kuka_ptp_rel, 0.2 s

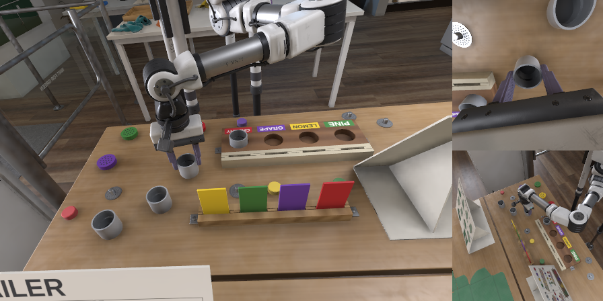R joints -17 98 93 111 84 85 98, 601 -290 51, -1 0 -100, -20 -98 0, 48. Torso joints 629. Base. Camera 1045 -323 478, -70 22 -68, 38 92 -9

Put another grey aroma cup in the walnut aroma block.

PTP_REL {A1 -3.54, A2 2.14, A3 -3.43, A4 1.89, A5 -3.14, A6 2.03, A7 1.84}
GRIP(33.9)
